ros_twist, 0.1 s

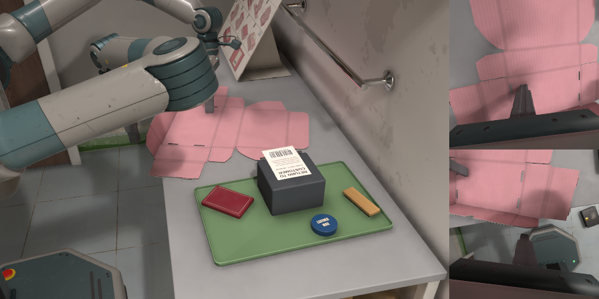R 400 54 785, 8 16 -98, -42 -89 -17, 0. L 639 184 755, -8 -19 -98, -41 -89 20, 0. Base. Camera 364 -959 1412, 22 79 -57, 96 -29 -4

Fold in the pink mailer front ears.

right_twist: {linear: {x: 0.000, y: 0.000, z: 0.000}, angular: {x: 0.00, y: 0.00, z: 0.00}}
right_gripper: {position: 0.000}
left_twist: {linear: {x: 0.000, y: 0.000, z: 0.000}, angular: {x: 0.00, y: 0.00, z: 0.00}}
left_gripper: {position: 0.000}
cmd_vel: {linear: {x: 0.000, y: 0.000}, angular: {z: 0.00}}
